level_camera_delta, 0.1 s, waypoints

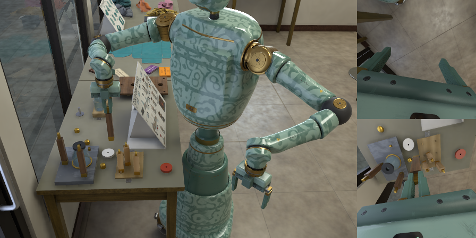R -268 762 1131, 1 100 0, 100 -1 8, 9. L 269 878 787, 0 100 0, 75 0 -66, 110. Base. Camera 1051, 2 58 82, 100 -3 0

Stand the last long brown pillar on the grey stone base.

R453520515500502500491 L500500500 B500500500
